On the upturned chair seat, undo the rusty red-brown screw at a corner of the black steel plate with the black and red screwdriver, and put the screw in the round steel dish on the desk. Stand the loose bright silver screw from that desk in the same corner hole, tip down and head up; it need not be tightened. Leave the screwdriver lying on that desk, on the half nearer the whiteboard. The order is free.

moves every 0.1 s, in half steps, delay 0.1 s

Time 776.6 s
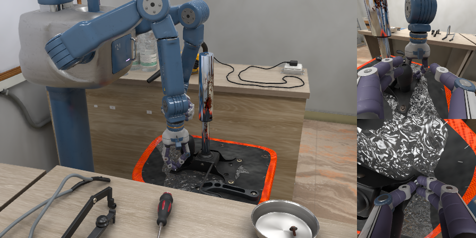C525 R495675530499600503402500482000t500491645i512509647m488507646e475538546 L497642562497514401400500503050t500534645i512467647m488467647e509555609

hold
hold
R486502510
hold
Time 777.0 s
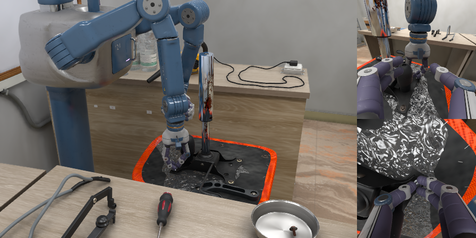C525 R495675530499600503402500481000t500491645i512509647m488507646e475538546 L497642562497514401400500503050t500534645i512467647m488467647e509555609

R487502508
hold
R487500508
Ri500497499
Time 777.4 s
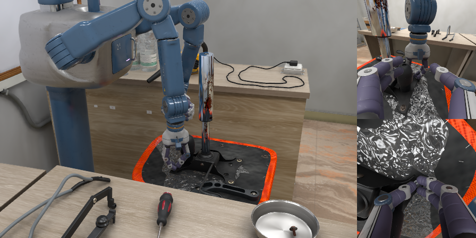C525 R495676531499600503402500482000t500491645i512508647m488508647e476538546 L497642562497514401400500503050t500534645i512467647m488467647e509555609

Rt500504498i500496498 L497498501
hold
hold
Ri500497499
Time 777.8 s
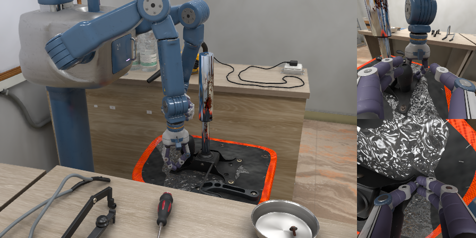C525 R495676531499600503402500481000t500492645i512508646m488508647e476539546 L497642562497514401400500503050t500534645i512467647m488467647e509554609

hold
hold
hold
Rt500500499i500500499m500500499
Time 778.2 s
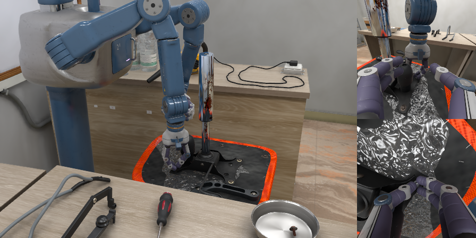C525 R495676531499600503402500481000t500492645i512508647m488508647e476539546 L497642562497514401400500503050t500534645i512467647m488467647e509554609

Rt500497500i500503500m500503500
Rt500496501i500504500m500504500
Rt500496501
hold
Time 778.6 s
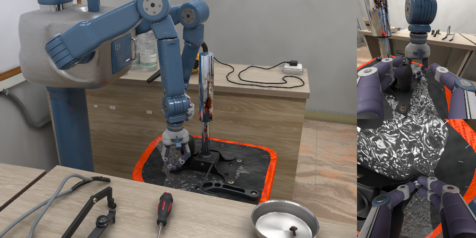C525 R495676531499600503402500481006t500488645i512511646m488511647e476538546 L497642562497514401400500503050t500534645i512467647m488467647e509554609

Rt500495500i500503500m500503500
hold
Ri500503500m500503500
Rt500499500
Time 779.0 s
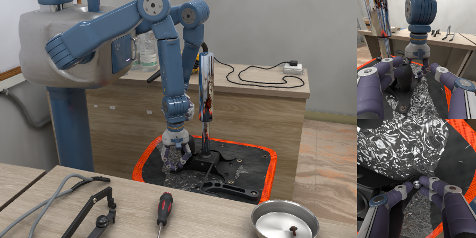C525 R495676531499600503402500481014t500483646i512515647m488515647e476538546 L497642562497514401400500503050t500534645i512467647m488467647e509554609

hold
Rt500501500
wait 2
R487496508505500496500t500498500i500502500m500501500
R487492508512500494500t500497500i500503500m500503500
R487484505517500493500 L496496502
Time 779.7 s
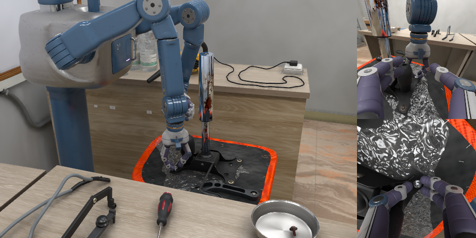C525 R495675531501600506402502482016t500483646i512516647m488516647e475538543 L497642562497514401400500503050t500534645i512467647m488467647e509554609

R486478503518500491500t500495500i500505500m500505500 L497494505
R488466499518500491500 L496492512
R488456496521500490500t500495500i500505500m500505500 L497490518
R486440488521500490500t500496500i500504500m500504500 L497486525
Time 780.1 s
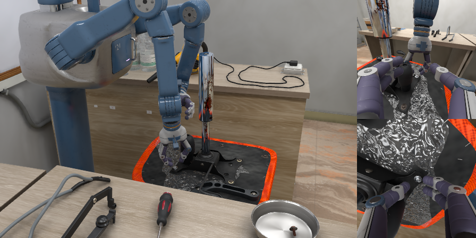C525 R495668530507598520402511482026t500478646i512521647m488521647e470531530 L498641565497514401400500503050t500534645i512467647m488467647e511553613

R483428479518500491500t500495500i500505500m500505500 L496482531
R478420468515500493500t500496500i500505500m500505500 L497478537
R476418464511500495500t500495500i500505500m500505500 L497476539
R473420465507500497500t500495500i500505500m500505500 L499476540
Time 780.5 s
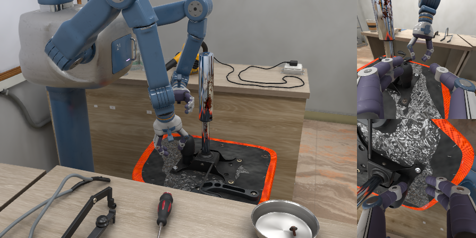C525 R491652523513594531403519484037t500472646i512527647m488526647e452520508 L498636572497514401400500503050t500534645i512467647m488467647e515549627

R473424465t500495500i500505500m500505500 L497478539
R475434466t500495500i500505500m500505500 L499480533
R477448470501500503500 L498484528
R482466477 L497490518
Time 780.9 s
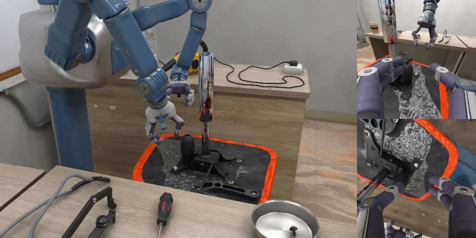C525 R488639518514593533403520484047t500467646i512532647m488531647e436515498 L498633578497514401400500503050t500534645i512467647m488467647e517547642

R485478483 L498496510
R488488489 L498498506
hold
hold
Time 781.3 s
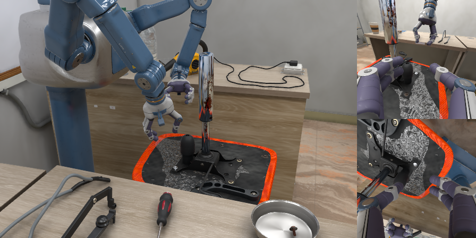C525 R487636516513593534403519484049t500466646i512533647m488533647e429514494 L498632579497514401400500503050t500534645i512467647m488467647e517546649

hold
hold
hold
L499500504
R489496495
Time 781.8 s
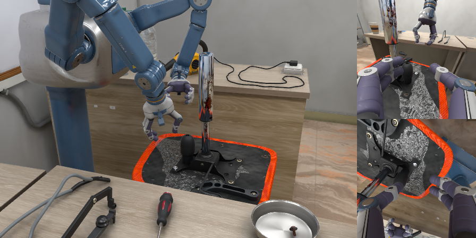C525 R487636516513593534403519484049t500466646i512533647m488533647e429514495 L498632579497514401400500503050t500534645i512467647m488467647e517546649

hold
hold
R492498494
hold
hold
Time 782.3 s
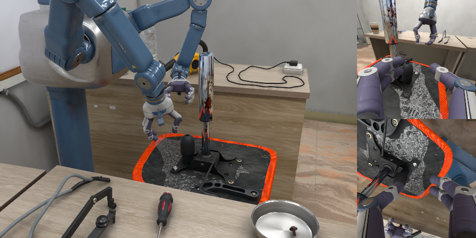C525 R487636516513593534403519484049t500466646i512533647m488533647e429514494 L498632580497514401400500503050t500534645i512467647m488467647e517546650

hold
hold
hold
hold
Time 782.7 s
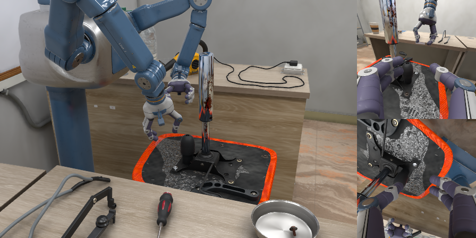C525 R487636516513593534403519484049t500466646i512533647m488533647e429514494 L498632580497514401400500503050t500534645i512467647m488467647e517546650

hold
hold
hold
hold
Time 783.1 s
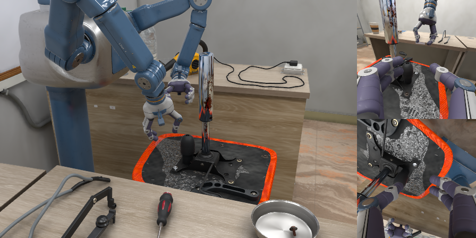C525 R487636516513593534403519484049t500466646i512533647m488533647e429514494 L498632580497514401400500503050t500534645i512467647m488467647e517546650

done
